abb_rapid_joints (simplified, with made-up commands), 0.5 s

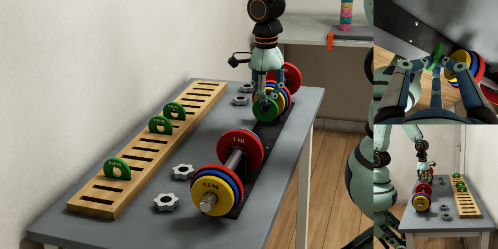R joints 16 2 136 6 34 69, 285 -85 110, -1 1 -100, -1 -100 -1, 3, tips 0 -15 146, 5 5 144, -5 4 145. Torso joints 245. Base. Camera 0 1163 635, 35 -84 -42, -93 -36 -6
MoveAbsJ [16.4,2.0,135.5,5.9,34.2,69.4], v10, fine, tool0;
g_MoveTo 3.0;
Set_thumb [0.0,-15.3,146.0];
Set_index [5.1,4.5,144.4];
Set_middle [-4.6,4.3,145.4];
Set_torso [244.7];
Set_base [0.0,0.0,0.0];

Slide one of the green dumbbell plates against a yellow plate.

MoveAbsJ [20.3,3.8,134.0,6.8,34.1,64.7], v50, fine, tool0;
g_MoveTo 30.3;
Set_thumb [0.0,13.3,127.7];
Set_index [-24.3,-14.2,116.1];
Set_middle [26.2,-14.8,115.6];
Set_base [0.0,-0.2,0.0];
